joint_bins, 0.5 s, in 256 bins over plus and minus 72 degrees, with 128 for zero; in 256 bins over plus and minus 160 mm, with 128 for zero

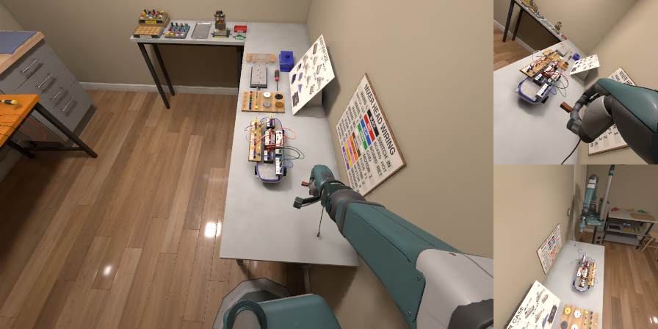R joints -73 13 128 -5 3, 194 486 281, 1 13 -99, 33 93 13, 0, tips 18 40 107, 19 52 108, 7 46 62. Torso joints 738. Base. Head 82 58. Camera -50 241 855, 7 52 -85, 99 -14 0

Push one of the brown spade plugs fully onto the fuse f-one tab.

133 145 93 139 108 1 130 135 121 130 122 121 128 128 128 128 128 128 128 128 128
